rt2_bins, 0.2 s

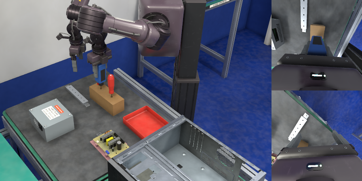R 448 -60 123, 0 0 -100, -13 -99 0, 110. L 321 90 165, 1 -1 -100, -75 -66 0, 42. Base. Camera 180 1555 1183, -2 -79 -61, -100 1 2

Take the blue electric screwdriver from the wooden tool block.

0 128 128 128 128 128 128 0 128 128 127 128 126 128 181 128 128 128
